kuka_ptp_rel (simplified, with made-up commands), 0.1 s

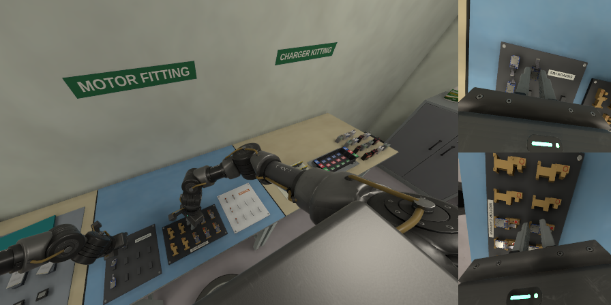R joints 63 4 -105 71 -55 -10 42, 448 8 28, -9 23 -97, 93 37 0, 22. L joints 72 39 -122 97 -35 -33 -41, 496 300 43, 31 0 -95, 0 -100 0, 18. Torso joints 904. Base. Camera 121 -36 797, 63 -31 -71, -44 -90 0

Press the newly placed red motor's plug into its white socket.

R: PTP_REL {A1 -0.29, A2 -0.28, A3 -0.16, A4 -0.93, A5 0.29, A6 0.29, A7 -0.54}
R: GRIP(21.7)
L: PTP_REL {A1 -0.02, A2 -0.05, A3 0.01, A4 -0.21, A5 0.03, A6 0.17, A7 -0.08}
L: GRIP(15.9)
